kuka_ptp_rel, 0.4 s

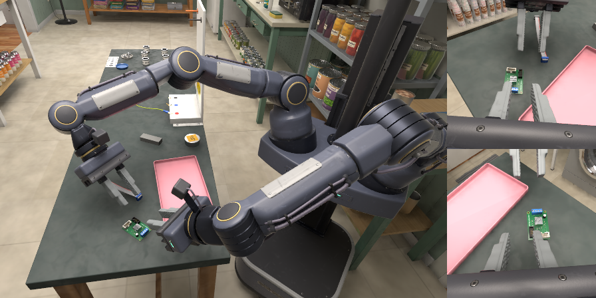R joints 33 63 30 33 -4 97 69, 601 -339 62, -5 70 -71, 100 8 1, 31. L joints -25 73 -6 49 51 51 85, 612 -226 77, 3 -84 -55, -100 -4 0, 26. Torso joints 453. Camera 854 73 584, -66 -41 -63, -57 82 7

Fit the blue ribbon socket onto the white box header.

R: PTP_REL {A1 3.29, A2 -5.18, A3 -2.35, A4 5.38, A5 -2.92, A6 -0.78, A7 -4.23}
L: PTP_REL {A1 -1.32, A2 6.67, A3 -2.06, A4 -10.99, A5 -1.97, A6 2.75, A7 6.01}
